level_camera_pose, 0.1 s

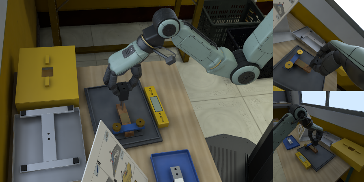R 18 805 742, 0 100 0, -96 0 -28, 23, tips 20 35 148, 31 77 150, 7 77 150, -13 50 69. Base. Camera 951, 6 74 67, 100 -8 0
R504701435500600500404500472023t500500500i500500500m500500500r500500500 B500500500

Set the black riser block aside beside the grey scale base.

R504696437500600500404500472009t504536485i497482494m500482492r500500499
